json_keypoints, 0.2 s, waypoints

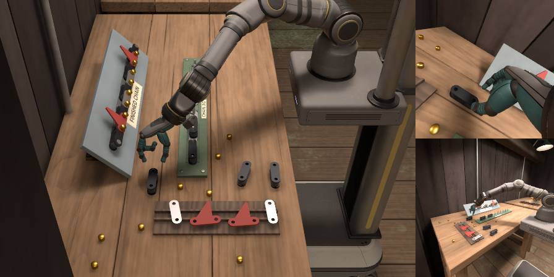R 580 386 67, 0 32 -95, 100 -3 -1, 22, tips 13 16 104, 13 63 105, 6 36 62. Base. Camera 448 1321 984, 0 -74 -67, -100 0 0
{"arm": {"points": [579.7, 347.4, 180.9, 559.3, 386.4, 67.4, 600.9, 384.9, 67.1], "thumb": [12.6, 15.6, 104.0], "index": [12.5, 63.2, 105.2], "middle": [5.5, 36.4, 61.9]}, "base": [0.0, 0.0, 0.000]}

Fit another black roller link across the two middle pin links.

{"arm": {"points": [584.0, 362.1, 165.3, 564.6, 403.7, 52.5, 606.2, 402.3, 52.5], "thumb": [12.7, 15.3, 104.0], "index": [12.5, 63.3, 105.2], "middle": [5.5, 36.2, 61.3]}}
